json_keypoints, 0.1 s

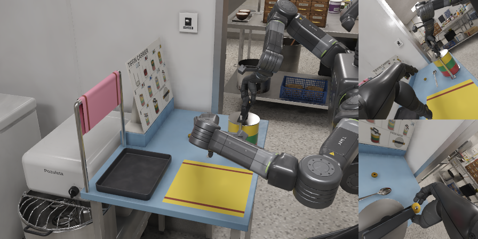R 378 -112 1015, 0 0 -100, 57 -82 0, 28, tips 15 23 125, 24 66 126, 7 68 125, -10 43 56, -22 42 51. L 449 249 1029, 9 -49 -86, -15 85 -50, 96, tips 15 12 123, 21 -106 124, 4 -106 125, -13 -107 122, -28 -104 102. Base. Camera 234 1314 1642, 26 -85 -45, -96 -29 0
{"right": {"points": [377.8, -111.5, 1135.0, 364.0, -92.0, 1015.0, 391.6, -131.6, 1015.1], "thumb": [14.9, 23.5, 124.8], "index": [24.2, 66.0, 125.5], "middle": [6.8, 67.6, 125.0], "ring": [-10.0, 43.1, 55.6], "little": [-22.0, 42.1, 50.6]}, "left": {"points": [438.1, 308.3, 1132.6, 440.1, 298.4, 999.7, 457.7, 199.6, 1057.9], "thumb": [15.0, 12.0, 123.1], "index": [21.1, -105.7, 124.2], "middle": [4.0, -106.2, 125.3], "ring": [-12.6, -106.9, 121.5], "little": [-28.2, -104.4, 102.2]}, "base": [0.0, 0.0, 0.000]}

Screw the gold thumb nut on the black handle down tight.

{"right": {"points": [378.0, -111.7, 1134.9, 363.6, -91.3, 1014.9, 392.4, -132.4, 1014.9], "thumb": [14.7, 24.0, 124.7], "index": [24.2, 68.3, 125.5], "middle": [6.8, 67.9, 125.0], "ring": [-10.0, 42.1, 57.6], "little": [-21.0, 39.1, 53.6]}, "left": {"points": [438.2, 308.3, 1132.5, 440.2, 298.4, 999.6, 457.7, 199.6, 1057.9]}}
